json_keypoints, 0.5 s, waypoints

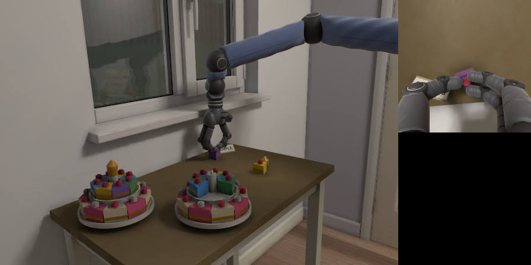R 832 -456 37, 1 2 -100, 62 79 3, 7, tips 0 -16 158, 15 14 160, -15 14 160. Base. Camera 595 790 441, 23 -94 -25, -97 -23 -4
{"arm": {"points": [829.9, -458.7, 156.9, 823.3, -466.7, 36.5, 839.9, -445.5, 37.3], "thumb": [0.0, -15.7, 158.2], "index": [15.2, 13.8, 159.8], "middle": [-15.2, 13.7, 159.6]}, "base": [0.0, 0.0, 0.000]}

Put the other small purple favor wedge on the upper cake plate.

{"arm": {"points": [829.1, -453.3, 178.9, 824.7, -458.6, 58.7, 837.0, -442.8, 59.2], "thumb": [0.0, -12.1, 156.6], "index": [15.2, 11.7, 158.5], "middle": [-15.2, 11.8, 159.3]}, "base": [0.1, 0.0, 0.000]}
